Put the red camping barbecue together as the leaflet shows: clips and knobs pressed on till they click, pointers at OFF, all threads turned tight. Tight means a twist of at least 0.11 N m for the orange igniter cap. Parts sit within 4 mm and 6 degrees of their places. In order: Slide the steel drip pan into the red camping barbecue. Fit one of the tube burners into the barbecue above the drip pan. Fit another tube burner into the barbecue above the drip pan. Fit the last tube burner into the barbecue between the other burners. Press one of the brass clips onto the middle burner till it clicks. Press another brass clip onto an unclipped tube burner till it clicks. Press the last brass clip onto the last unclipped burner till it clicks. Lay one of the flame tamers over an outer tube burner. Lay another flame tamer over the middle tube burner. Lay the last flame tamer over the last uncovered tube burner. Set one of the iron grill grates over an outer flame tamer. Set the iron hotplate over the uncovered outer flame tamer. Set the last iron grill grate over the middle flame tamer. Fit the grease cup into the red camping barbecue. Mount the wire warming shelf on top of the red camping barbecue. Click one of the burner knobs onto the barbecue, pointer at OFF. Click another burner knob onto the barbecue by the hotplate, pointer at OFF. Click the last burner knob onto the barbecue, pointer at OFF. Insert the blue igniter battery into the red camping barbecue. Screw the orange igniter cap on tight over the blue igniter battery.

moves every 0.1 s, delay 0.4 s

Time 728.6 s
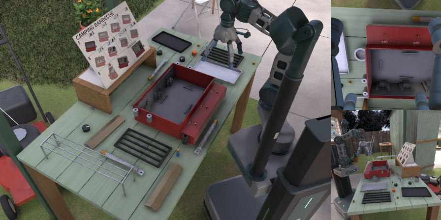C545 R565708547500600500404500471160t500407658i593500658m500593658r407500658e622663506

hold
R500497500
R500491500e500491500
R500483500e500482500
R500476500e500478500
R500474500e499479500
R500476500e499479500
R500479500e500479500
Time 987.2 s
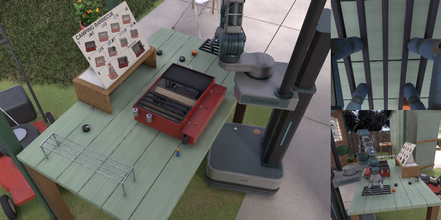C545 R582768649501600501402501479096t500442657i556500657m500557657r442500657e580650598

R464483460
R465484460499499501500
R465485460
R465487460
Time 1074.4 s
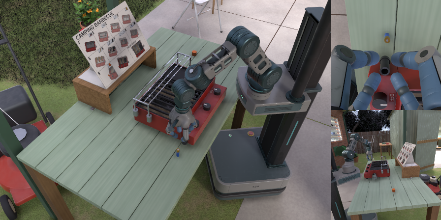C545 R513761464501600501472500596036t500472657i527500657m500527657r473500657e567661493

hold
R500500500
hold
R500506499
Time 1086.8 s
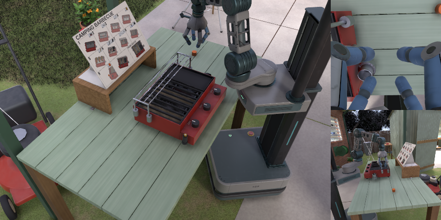C545 R541736621500600499598500518054t500463657i536500658m500536657r464500658e571650562

R505531545501511500500
R504534543501511500500
R503537541501510500500
R503540534501509501500
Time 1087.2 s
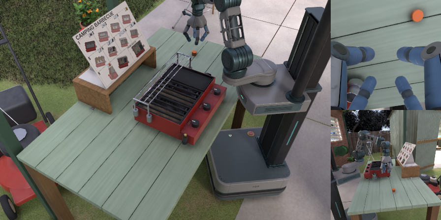C545 R543749645500600499600500497054t500463657i536500658m500536657r464500658e567657582

R502540526501508501500
R501534514501505500500
R499525504501502500500
R499513499
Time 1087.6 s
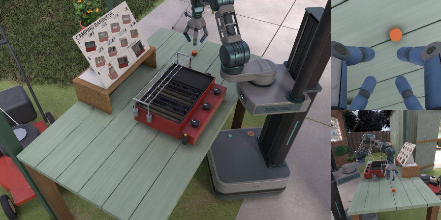C545 R545764662500600499598499482054t500463657i536500658m500536657r464500658e564668600

hold
R500500500
hold
R499502500
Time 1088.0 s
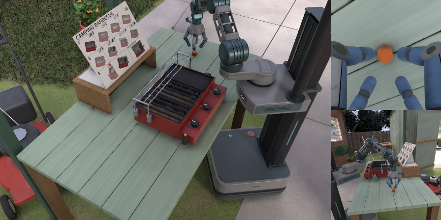C545 R545775666500600500597499477054t500463657i536500658m500536657r464500658e563674606

R499511500500501500500e499508500
R499520500
R499524500
R499521501
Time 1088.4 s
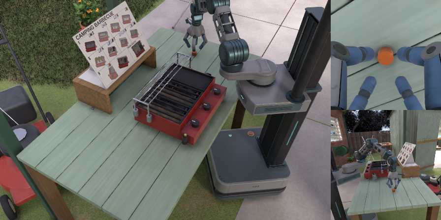C545 R545776666500600500597500477054t500463657i536500658m500536657r464500658e563674606

R500512500
R500504500
hold
Rt500504500i495500500m500495500r505500500
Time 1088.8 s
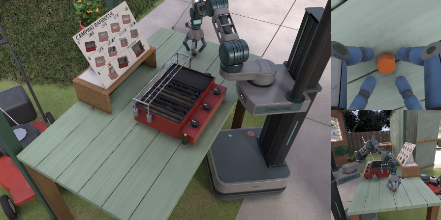C545 R545785666500600500597500477054t500463657i536500658m500536657r464500658e562679608

hold
Rt500504500i495500500r505500500
Rt500504500i495500500m500495500r505500500
Rt500504500i495500500m500495500r505500500
